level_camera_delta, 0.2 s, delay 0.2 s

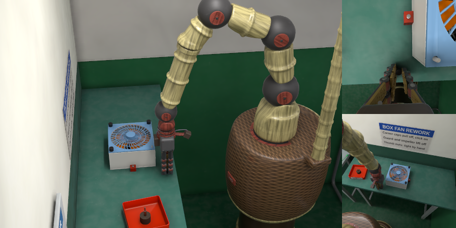R -16 1323 1467, 1 100 0, -11 0 99, 15. Base. Camera 1344, 0 59 81, 100 0 0

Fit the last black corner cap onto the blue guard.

R500466500500500500493
